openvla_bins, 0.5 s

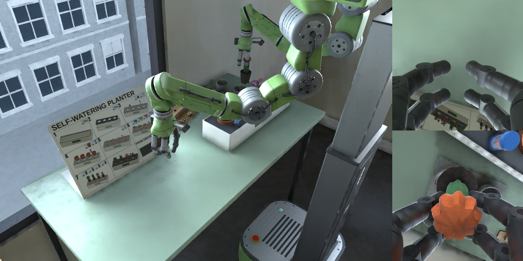R 239 -338 1649, 0 79 61, -19 60 -78, 19, tips 18 -18 146, 18 17 146, -18 5 143, -18 -6 143. L -103 70 1126, 1 79 61, -45 55 -71, 16, tips 19 16 147, 18 -16 146, -18 -16 147, -18 16 146. Base. Camera 1744, 0 -79 -61

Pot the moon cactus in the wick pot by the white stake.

195 130 88 127 75 87 8 128 128 128 128 128 128 128 128 128 128 128 128 128 128 128 128 128 128 32 128 128 128 128 128 128 128 128 128 128 128 128 128 128 128
